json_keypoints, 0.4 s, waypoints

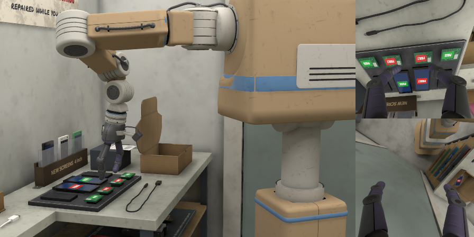R 333 -236 476, 0 0 -100, 0 100 0, 126, tips 0 -74 146, 0 74 147. L 238 480 71, 10 13 -99, -81 59 0, 60, tips 0 38 146, 0 -38 146. Base. Camera -994 628 398, 95 -27 -14, -28 -96 0
{"right": {"points": [333.5, -235.8, 595.7, 333.3, -308.7, 475.6, 333.4, -162.6, 475.8], "thumb": [0.0, -74.4, 146.1], "index": [0.0, 73.6, 146.7]}, "left": {"points": [226.2, 464.6, 189.1, 205.4, 503.8, 70.8, 269.9, 457.0, 70.7], "thumb": [0.0, 38.3, 145.6], "index": [0.0, -38.0, 146.1]}, "base": [0.0, 0.0, 0.000]}

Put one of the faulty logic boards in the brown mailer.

{"right": {"points": [333.7, -236.5, 595.4, 333.7, -309.4, 475.3, 333.8, -163.3, 475.6]}, "left": {"points": [205.8, 475.5, 189.3, 182.9, 514.1, 71.0, 251.0, 471.9, 71.2], "thumb": [0.0, 38.6, 145.6], "index": [0.0, -38.3, 146.1]}}
